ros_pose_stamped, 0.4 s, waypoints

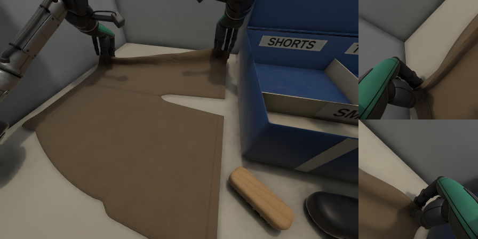R 802 -142 52, 0 0 -100, 100 -10 0, 0, tips 17 36 125, 21 52 126, 8 50 126, -12 47 122, -28 49 109. L 795 265 31, 5 20 -98, -100 7 -3, 1, tips 15 -35 125, 22 -51 126, 4 -52 126, -13 -48 122, -28 -49 109. Base. Head 0 22. Camera 290 0 264, 65 0 -76, 0 -100 0
right_pose: {position: {x: 0.8017, y: -0.1418, z: 0.0524}, orientation: {x: -0.741, y: -0.672, z: -0.002, w: 0.001}}
right_gripper: {position: 0.0003}
right_thumb: {thumb_x: 0.0168, thumb_y: 0.0357, thumb_z: 0.1247}
right_index: {index_x: 0.0213, index_y: 0.0523, index_z: 0.1260}
right_middle: {middle_x: 0.0082, middle_y: 0.0497, middle_z: 0.1260}
right_ring: {ring_x: -0.0124, ring_y: 0.0470, ring_z: 0.1220}
right_little: {little_x: -0.0279, little_y: 0.0487, little_z: 0.1092}
left_pose: {position: {x: 0.7947, y: 0.2646, z: 0.0307}, orientation: {x: -0.679, y: 0.727, z: 0.059, w: 0.087}}
left_gripper: {position: 0.0013}
left_thumb: {thumb_x: 0.0148, thumb_y: -0.0352, thumb_z: 0.1249}
left_index: {index_x: 0.0220, index_y: -0.0512, index_z: 0.1260}
left_middle: {middle_x: 0.0043, middle_y: -0.0518, middle_z: 0.1259}
left_ring: {ring_x: -0.0126, ring_y: -0.0481, ring_z: 0.1224}
left_little: {little_x: -0.0277, little_y: -0.0491, little_z: 0.1092}
base: {forward: 0.0000, left: 0.0000, turn_left: 0.000}
head: {pan: 0.001, tilt: 0.386}

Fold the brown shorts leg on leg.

right_pose: {position: {x: 0.7869, y: -0.1375, z: 0.0890}, orientation: {x: -0.745, y: -0.667, z: -0.002, w: 0.001}}
right_gripper: {position: 0.0000}
right_thumb: {thumb_x: 0.0196, thumb_y: 0.0726, thumb_z: 0.1059}
right_index: {index_x: 0.0192, index_y: 0.0317, index_z: 0.1159}
right_middle: {middle_x: 0.0053, middle_y: 0.0386, middle_z: 0.1199}
right_ring: {ring_x: -0.0124, ring_y: 0.0473, ring_z: 0.1220}
right_little: {little_x: -0.0277, little_y: 0.0495, little_z: 0.1092}
left_pose: {position: {x: 0.7897, y: 0.2634, z: 0.0444}, orientation: {x: -0.670, y: 0.730, z: 0.080, w: 0.110}}
left_gripper: {position: 0.0000}
left_thumb: {thumb_x: 0.0194, thumb_y: -0.0731, thumb_z: 0.1060}
left_index: {index_x: 0.0182, index_y: -0.0285, index_z: 0.1150}
left_middle: {middle_x: 0.0050, middle_y: -0.0415, middle_z: 0.1206}
left_ring: {ring_x: -0.0124, ring_y: -0.0479, ring_z: 0.1219}
left_little: {little_x: -0.0275, little_y: -0.0494, little_z: 0.1092}
base: {forward: 0.0000, left: 0.0001, turn_left: 0.000}
